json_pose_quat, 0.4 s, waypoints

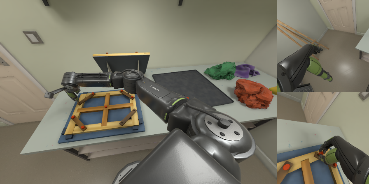R 648 26 85, 0 0 -100, 97 26 0, 7, tips 15 36 123, 24 57 125, 6 58 125, -10 43 56, -22 41 51. L 299 450 421, 0 -1 -100, -82 -57 0, 96, tips 15 12 123, 21 -106 124, 4 -106 125, -13 -107 122, -28 -104 102. Base. Head -38 45. Camera 85 -48 550, 55 -44 -71, -62 -78 0
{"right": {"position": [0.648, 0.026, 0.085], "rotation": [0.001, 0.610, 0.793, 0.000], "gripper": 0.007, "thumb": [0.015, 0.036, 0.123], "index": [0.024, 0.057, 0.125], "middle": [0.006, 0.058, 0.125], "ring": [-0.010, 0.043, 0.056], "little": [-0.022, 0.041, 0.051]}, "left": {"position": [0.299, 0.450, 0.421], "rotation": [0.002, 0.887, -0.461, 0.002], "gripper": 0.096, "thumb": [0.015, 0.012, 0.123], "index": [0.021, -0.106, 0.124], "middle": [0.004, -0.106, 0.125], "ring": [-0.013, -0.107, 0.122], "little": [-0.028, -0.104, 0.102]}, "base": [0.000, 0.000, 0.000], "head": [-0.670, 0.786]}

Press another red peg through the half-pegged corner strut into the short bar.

{"right": {"position": [0.647, 0.024, 0.070], "rotation": [0.001, 0.610, 0.792, 0.000], "gripper": 0.000, "thumb": [0.016, 0.055, 0.116], "index": [0.022, 0.047, 0.121], "middle": [0.006, 0.048, 0.120], "ring": [-0.010, 0.042, 0.056], "little": [-0.021, 0.041, 0.051]}, "left": {"rotation": [0.001, 0.887, -0.461, 0.002]}}
